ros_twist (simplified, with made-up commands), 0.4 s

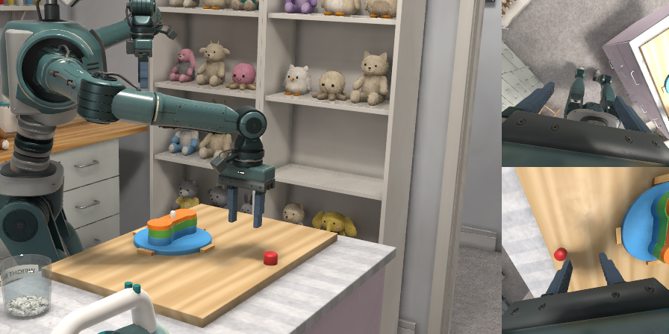R 447 -509 106, -1 1 -100, -75 66 1, 50. L 263 118 316, 0 0 -100, 0 -100 0, 110. Base. Camera 166 -1948 585, 19 95 -24, 98 -19 3

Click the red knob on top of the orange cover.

right_twist: {linear: {x: 0.103, y: -0.081, z: -0.084}, angular: {x: 0.00, y: 0.01, z: 0.03}}
right_gripper: {position: 0.050}
left_twist: {linear: {x: 0.000, y: 0.000, z: 0.000}, angular: {x: 0.00, y: 0.00, z: 0.00}}
left_gripper: {position: 0.110}
cmd_vel: {linear: {x: 0.000, y: 0.000}, angular: {z: 0.000}}
